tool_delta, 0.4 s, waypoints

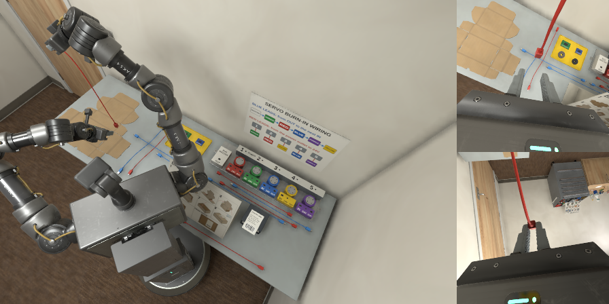R -558 600 720, -78 57 25, -30 0 -95, 14. L -515 1026 648, 17 82 55, 96 0 -29, 34. Base. Camera 1404, 6 88 48, 100 -6 0

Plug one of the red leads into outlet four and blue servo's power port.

R500499500500500500486 L540508543501501499500 B500500500
